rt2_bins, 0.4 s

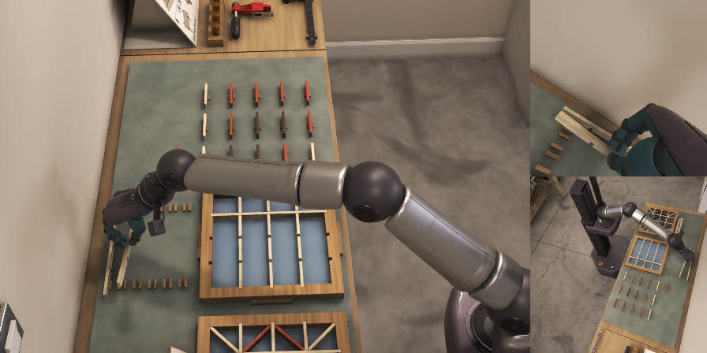R 774 -199 70, 4 -1 -100, 100 -8 4, 1, tips 15 39 124, 23 55 125, 7 55 125, -9 40 60, -21 40 54. Base. Camera 508 640 1254, -1 -64 -77, -100 3 -2

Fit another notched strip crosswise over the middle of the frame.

0 88 125 130 128 128 69 255 128 128 128 128 128 128 128 128 128 127 129 128 128 128 127 128 128 128
